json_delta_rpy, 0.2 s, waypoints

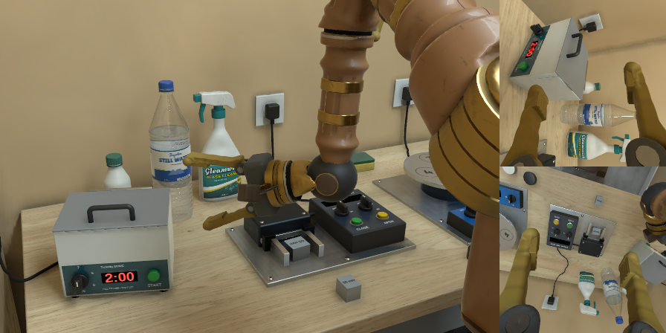R 428 45 1360, 0 0 -100, 0 100 0, 100. L 484 357 1121, 64 72 -26, 17 19 97, 96. Camera -228 579 1483, 85 -36 -39, -39 -92 0

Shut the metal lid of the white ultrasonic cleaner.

{"right": {"position": {"x": 0.3, "y": 0.0, "z": -0.1}, "rotation": {"roll": 0.1, "pitch": -0.1, "yaw": 0.0}}, "left": {"position": {"x": -0.7, "y": -0.7, "z": 5.2}, "rotation": {"roll": 0.1, "pitch": -0.1, "yaw": 0.2}, "grip": 1.00}}
